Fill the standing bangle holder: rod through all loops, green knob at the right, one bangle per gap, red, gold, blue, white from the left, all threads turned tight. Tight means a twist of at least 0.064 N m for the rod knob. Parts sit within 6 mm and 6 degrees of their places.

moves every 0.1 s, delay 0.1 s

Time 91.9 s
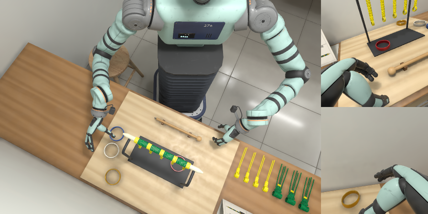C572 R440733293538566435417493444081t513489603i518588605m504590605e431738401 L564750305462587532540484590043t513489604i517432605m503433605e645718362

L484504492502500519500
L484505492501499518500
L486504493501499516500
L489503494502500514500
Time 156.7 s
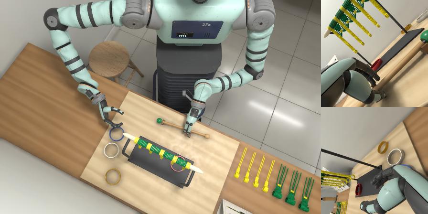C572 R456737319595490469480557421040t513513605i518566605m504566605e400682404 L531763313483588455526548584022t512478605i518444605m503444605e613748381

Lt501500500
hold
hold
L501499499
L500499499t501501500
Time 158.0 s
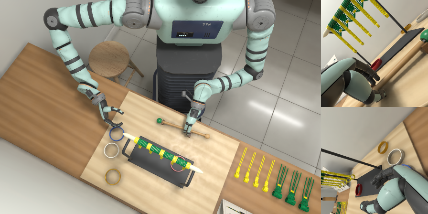C572 R456737319595490469480557421040t513513605i518566605m504566605e400682404 L531764313483588455526548584021t513478604i518444605m503444605e613748381

Lt500496500i500505500m500505500
Lt500496500i500505500m500505500
L501498501t500496500i500505500m500505500
Lt500498500i500505500m500505500
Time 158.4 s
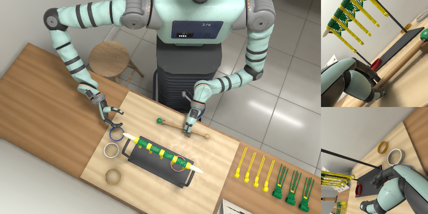C572 R456737319595490469480557421040t513513605i518566605m504566605e400682404 L531764313483588455526548584013t513474604i518448605m503449605e613748381

Lt500501500m501500500
Lt500494498i500503499m500502499
Lt501487496i499506497m500503498
Lt501483494i499508496m500505497
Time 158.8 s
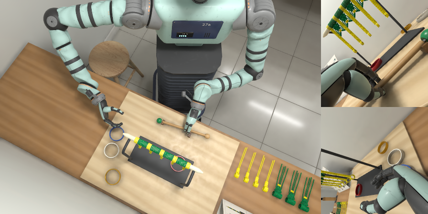C572 R456737319595490469480557421040t513513605i518566605m504566605e400682404 L531764313483588455526548584010t513474605i518452606m504451606e613748381

Lt501485495
Li500509497m501505498
hold
hold
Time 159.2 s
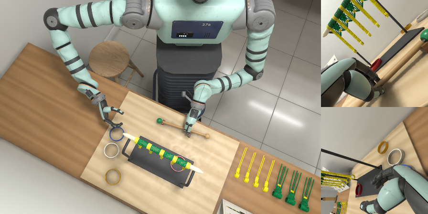C572 R456737319595490469480557421040t513513605i518566605m504566605e400682404 L531764313483588455526548584007t513471604i518452605m503452605e613748381

Lt502486496
hold
Lt502486495
hold
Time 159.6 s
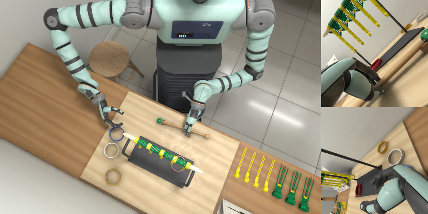C572 R456737319595490469480557421040t513513605i518566605m504566605e400682404 L531764313483588455526548584007t513471604i519452605m504451605e613748381

hold
Li499508497
hold
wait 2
L501497501
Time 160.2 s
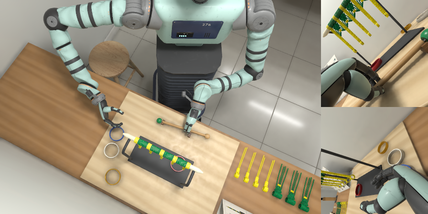C572 R456737319595490469480557421040t513513605i518566605m504566605e400682404 L531764313483588455526548584007t513471604i519452605m504451605e613748381

L501495501
L500493501
L500490501
L501488501
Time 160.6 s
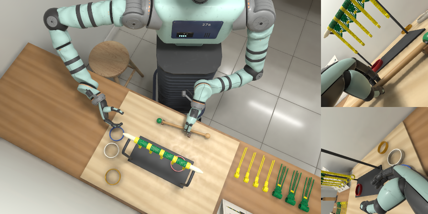C572 R456737319595490469480557421040t513513605i518566605m504566605e400682404 L531762313483588455526548584007t513471604i519452605m504451605e613748381

L501488501
L501490501
L501493500
hold
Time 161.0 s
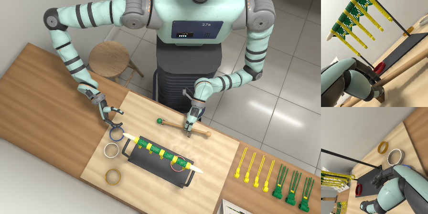C572 R456737319595490469480557421040t513513605i518566605m504566605e400682404 L531758313483588455526548584006t513470604i519452605m504451605e612748380

hold
hold
hold
L500499500501501500500
L500499499503502499500
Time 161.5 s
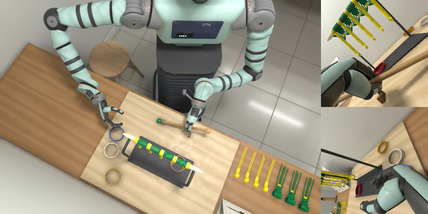C572 R456737319595490469480557421040t513513605i518566605m504566605e400682404 L531757313483588455526548584000t514463602i518456604m504456603e612748380

L499500497505503497500
L498502496506504496500e499494484
L497502496507505496500
L497502496508505496500
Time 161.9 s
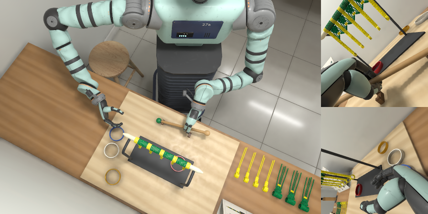C572 R456737319595490469480557421040t513513605i518566605m504566605e400682404 L530758311485591462532541586000t514463601i518456604m504456603e611746376

L497503497509504496500
L497504499509504496500
L496504500509503496500
L496503500509502496500
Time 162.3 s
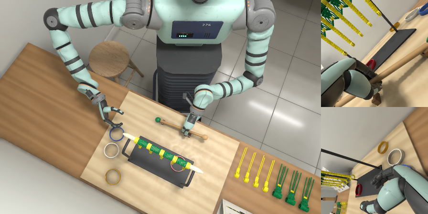C572 R456737319595490469480557421040t513513605i518566605m504566605e400682404 L528761310488596475540527588000t514463601i518456604m504456603e609744370

L496503501508502496500
L496504502507501497500
L497504503506500497500
L497503504504500498500
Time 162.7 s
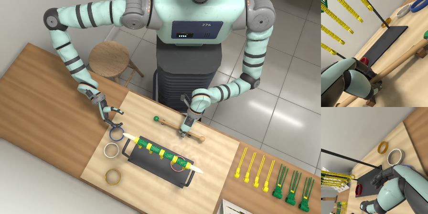C572 R456737319595490469480557421040t513513605i518566605m504566605e400682404 L527763310493599486543515589000t514463601i518456604m504456603e605743367

L498501503503500499500
L499500501502500499500
L500500501
hold
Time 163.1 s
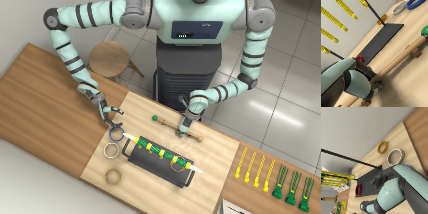C572 R456737319595490469480557421040t513513605i518566605m504566605e400682404 L525765311496600493543508590000t514463601i518456604m504456603e602743366

L501498501500500500500
hold
hold
Lt499510503i500493501m499493502
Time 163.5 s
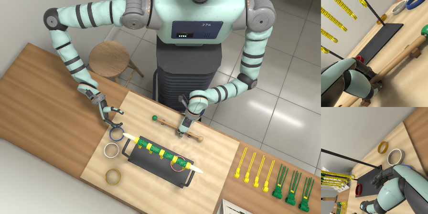C572 R456737319595490469480557421040t513513605i518566605m504566605e400682404 L525765312496600493544508590000t514463601i518456604m504456603e602743366

Lt499515503i499485501m499487502
Li500488501
Li500494500
Li500499500m500498500
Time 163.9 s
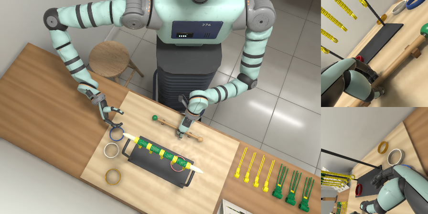C572 R456737319595490469480557421040t513513605i518566605m504566605e400682404 L525765312496600493544508590017t513474604i518444605m503445605e602743366

hold
Lt500501500
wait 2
L500498501498500501500
L500496502496500502500
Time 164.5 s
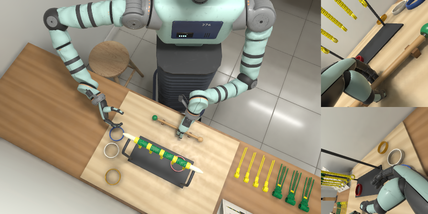C572 R456737319595490469480557421040t513513605i518566605m504566605e400682404 L525765312496600493544508590022t513478604i518443605m503443605e602743366

L500495503492500504500
L501496503489500506500
L501497503487500506500
L500497504486500506500
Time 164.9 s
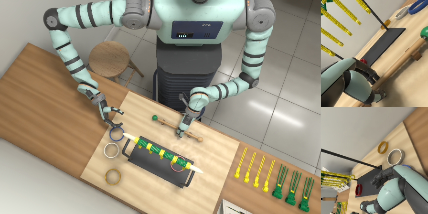C572 R456737319595490469480557421040t513513605i518566605m504566605e400682404 L525764312492598484543517589022t513478604i518443605m503443605e605744369

L500498504487500507500e514502509
L501499503487500507500
L501499503487500507500
L501499503488500506500
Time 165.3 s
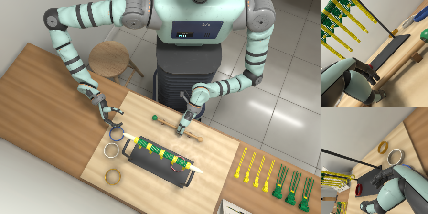C572 R456737319595490469480557421040t513513605i518566605m504566605e400682404 L524763312482591463540541582022t513478604i518443605m503443605e611745374

L501500502491500504500
L500499502494500503500
L500499502497500502500
L501499501
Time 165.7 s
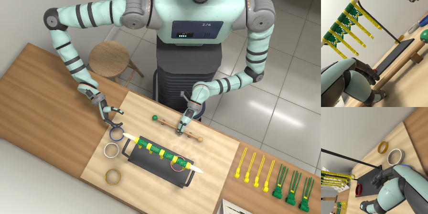C572 R456737319595490469480557421040t513513605i518566605m504566605e400682404 L524763313476584451537554576022t513478604i518443605m503443605e613747378

hold
hold
Lt500497500i500502500m500503500
Lt500495500i500504500m500505500
Li500505500m500505500
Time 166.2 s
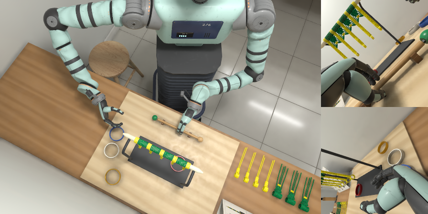C572 R456737319595490469480557421040t513513605i518566605m504566605e400682404 L524763313475583450536556575021t513477604i518443605m503444605e613747378

Lt500496500i500505500m500505500
Lt500496500i500505500m500505500
Lt500496500i500505500m500505500
Lt500499500m500500499
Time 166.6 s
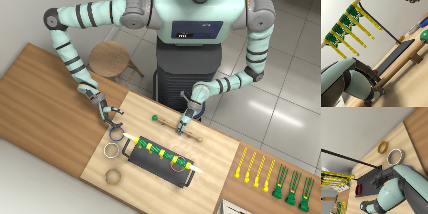C572 R456737319595490469480557421040t513513605i518566605m504566605e400682404 L524763313475583450536556575010t513472605i518450606m503450606e613747378

Lt500495498i500503498m500503498
Lt501489496i499506497m500505497
Lt501485494i499509496m501506497
Lt501486495m501506498
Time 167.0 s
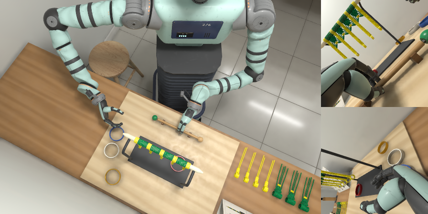C572 R456737319595490469480557421040t513513605i518566605m504566605e400682404 L524763313475583450536556575008t513471604i518451605m503450605e613747378

hold
hold
Lt502488496
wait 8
L501497501
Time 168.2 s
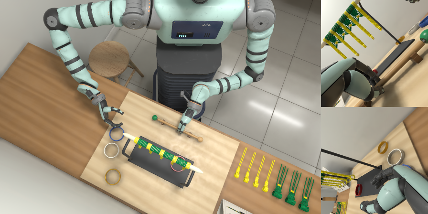C572 R456737319595490469480557421040t513513605i518566605m504566605e400682404 L524763313475583450536556575007t513470604i517451605m504450606e613747378

L501496501
L501495501
L501494501
L501494501
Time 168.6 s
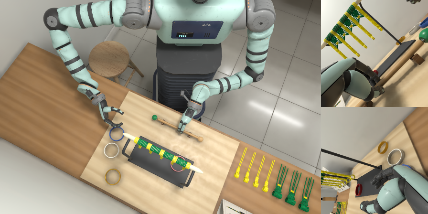C572 R456737319595490469480557421040t513513605i518566605m504566605e400682404 L524762313475583450536556575007t513470604i517451605m504451605e613747378

L501495501
hold
hold
hold
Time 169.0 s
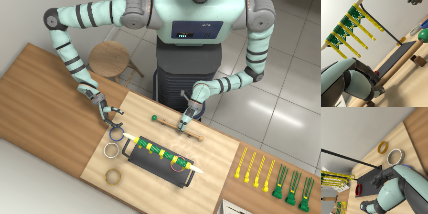C572 R456737319595490469480557421040t513513605i518566605m504566605e400682404 L524761313475583450536556575007t513470604i517451605m504451605e613747378

L500496501
L500492501
L501488500
L500485499
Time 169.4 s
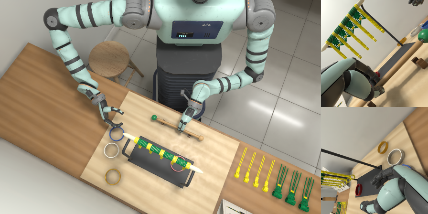C572 R456737319595490469480557421040t513513605i518566605m504566605e400682404 L524759313476583450536556575007t513470604i517451605m504451605e613747378

L498481496499501500500e497496488
L495478493e495494484
L492478489500501500500
L490478486500501499500
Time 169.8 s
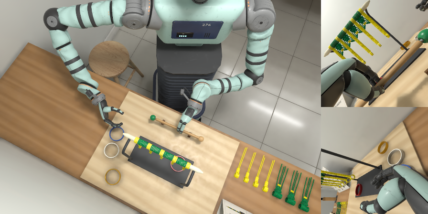C572 R456737319595490469480557421040t513513605i518566605m504566605e400682404 L522752311475583450537556574007t513470604i517451605m504451605e611745373

L489479484499501499500
L488480484499502500500
L489480484
L489482485
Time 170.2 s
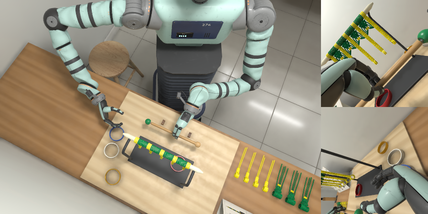C572 R456737319595490469480557421040t513513605i518566605m504566605e400682404 L516742302475583450539556573007t514470604i517451605m504451605e605742365

L491485487
L492489490e492491486
L495492493e495492489
L498494496e496496494
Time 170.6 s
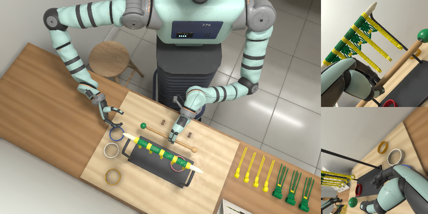C572 R456737319595490469480557421040t513513605i518566605m504566605e400682404 L512737297475583450539556573007t514470604i517451605m504451605e600738359

L500496499e498498497
Le499499499
hold
hold
R504498500501500500500t500503500i500497500m500497500
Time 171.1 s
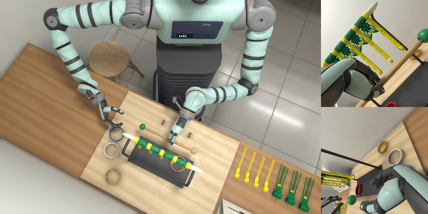C572 R456737319595490469480557421040t513513605i518566605m504566605e400682404 L512736296475583450539556573007t514470604i517451605m504451605e599737357

R509498498502500499500t500504500m500498500
R515498496503500498500t500502500m500498500
R520498494504500498500t500503500i500498500m500499500
R525498492505501497500t500501500i500499500
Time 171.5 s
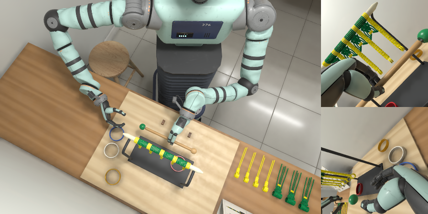C572 R460737318595490469481560422035t513516605i518563606m504564605e401683403 L512736296475583450539556573007t514470604i517451605m504451605e599737357

R528498491506501497500t499500500
R527497491506500498500t500499500
R524497492505500498500
R520498494
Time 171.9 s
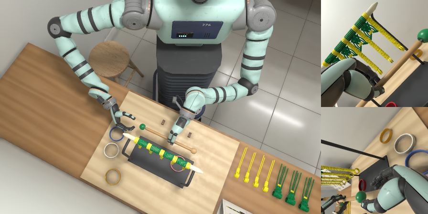C572 R471737314594488467483567428034t513516605i518562605m504563605e402690399 L512736296475583450539556573007t514470604i517451605m504451605e599737357

R516499495502501499500
R512498496
R509498497500500500500
R506498498
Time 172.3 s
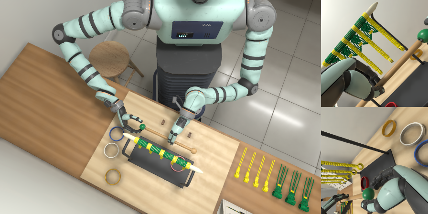C572 R478737311593488466484570430034t513516605i518562605m504563605e403696397 L512736296475583450539556573007t514470604i517451605m504451605e599737357

R504498499
hold
hold
hold
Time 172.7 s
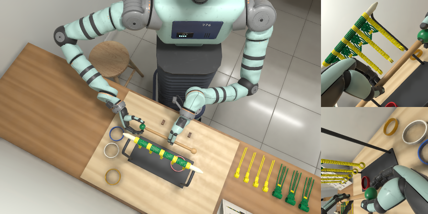C572 R479737310593488466484570430034t513516605i518562605m504563605e404698396 L512736296475583450539556573007t514470604i517451605m504451605e599737357

Rt500506500i500494500m500494500
Rt500511500m500489500
Rt500506500i500494500m500492500
Rt500505500i500494500m500494500
Rt500503499i500498499m500499499
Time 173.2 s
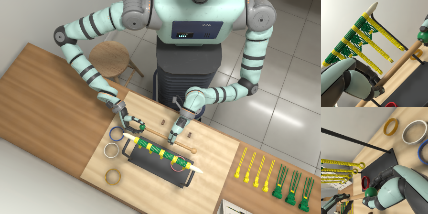C572 R479737310593488466484570430021t513522605i518556606m504556606e404698396 L512736296475583450539556573007t514470604i517451605m504451605e599737357

Rt500507498i500497499m500498499
Rt501512496i500495498m500497498
Rt500507498i500497499m500497499
R502498501494500503500
R502498501484500508500
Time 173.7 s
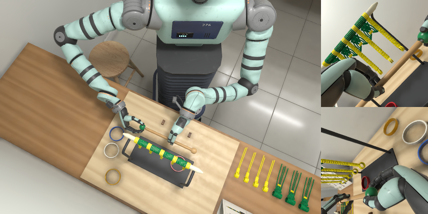C572 R479737310593488466484570430019t513524604i518554605m503556606e404698396 L512736296475583450539556573007t514470604i517451605m504451605e599737357

R501498502472500514500i499496499
R501497502460500520500 L500498501
R500497501454500524500t500508498m500496498
R501497501451501525500t500509498i500495499
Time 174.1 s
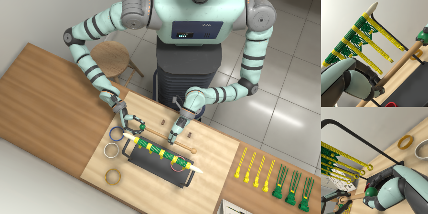C572 R480737310596494471474532409019t513524604i518554605m503556606e409713405 L511736296475583450539556573007t514471604i517451605m504451605e599737357

R502498502450500524500
R502499502451500524500t500510497i500494498m501495498e524531500 L501499501500500499500
R502498502451500524500i500495499 L501499501
R501498502451500524500
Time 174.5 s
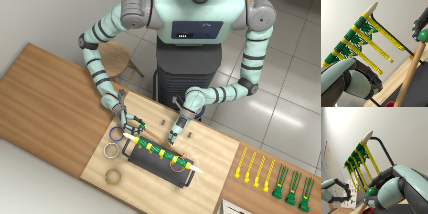C572 R480737310595509469477453415017t513525604i518553605m503556605e419728408 L511736296475583450539556573000t514464602i517456603m504456603e599737357

R502499503452500525500
R502499503452499525500
R502498502451499525500
R502498501451499524500t499508498m500494498
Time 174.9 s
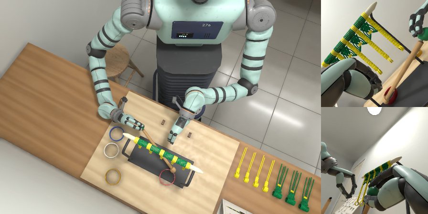C572 R480737311590517460501407462017t514525604i518553605m504556605e425735402 L511736296475583450540556573000t514463602i517455603m504456603e599737357

R502499501452499525500
R501499501452499525500
R501498501451499525500
R501498501452499525500
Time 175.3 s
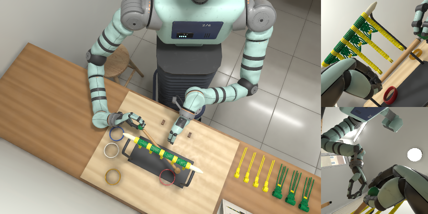C572 R480738311583514447541418541015t513526604i518552605m503555605e426733392 L511736296475583450540556573000t514463602i517455603m504456603e599737357

R501498501457499523500t501505499i500498499m500498500
R500498501467500517500i500498499
R500498501479500511500
R500499502t500502500i500498500m500499500
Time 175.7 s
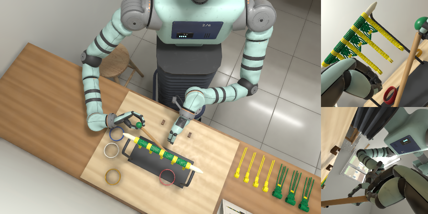C572 R480737310580504441558475577002t514534602i518548603m504550604e422728388 L511736296475583450540556573000t514463602i517455603m504456603e599737357

R499499502498500501500t500502500
Rt499492503i500505502m500502502
Rt499490503
Rm500502501
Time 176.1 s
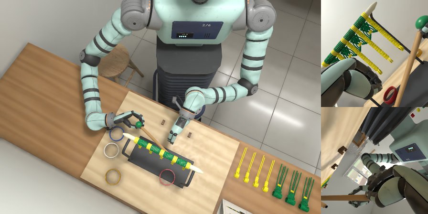C572 R479738311580503440559483579002t514534603i518547604m504550604e421727389 L511736296475583450540556573000t514463602i517455603m504456603e599737357

Rt499497501
hold
Rt500501500
hold
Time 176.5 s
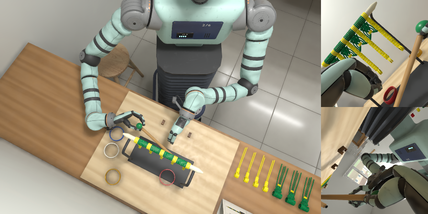C572 R479738311580503440559483579013t513526605i518552605m504552605e421727389 L511736296475583450540556573000t514463602i517455603m504456603e599737357

L501499501500500501500t499512503i501490502m499490502
L500500501501501502500t499516503i501487502m499486502
L500501500502502504500
Rt500501499 L500503499503502507500m500494500
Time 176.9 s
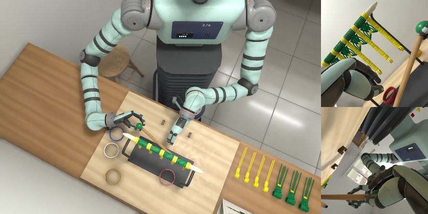C572 R479738311580503440559483579013t513526605i518552605m504552605e421727389 L511737296474583451539556573011t513471604i518448605m503448605e599737357

L499505499505503509500t500503500
L498506498506504511500
L498507498506504512500
L497507498506504512500
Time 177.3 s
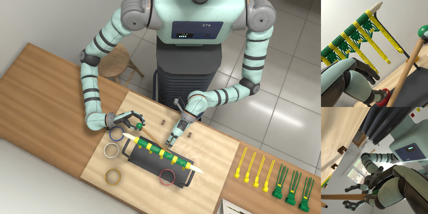C572 R479738311580503440559483579012t513527604i518552605m504552605e421727389 L510739295463582457536556575024t513479605i518443605m503442605e602737358

L497507498506505512500
Rt499500500 L497507498506505513500
L498507498506504512500
L498506498505503510500
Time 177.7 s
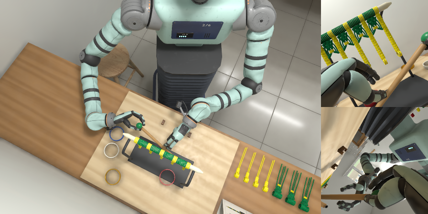C572 R479738311580503440559483579012t513527604i518552605m504552605e421727389 L507743294444576469530554578024t513479605i518442605m503442605e604738359

L499504499504503508500
L499502500503502506500
Rt500500501 L500501500501501504500
hold
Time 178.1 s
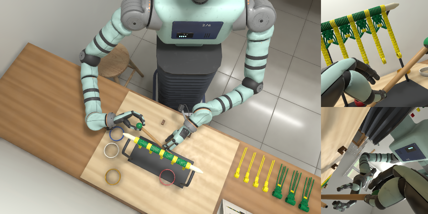C572 R479738311580503440559483579012t512527604i518552605m504552605e421727389 L506745293434571476527553580024t513479605i518442605m503442605e605738359

L501499501500500500500
L501498501
Rt500500499
hold
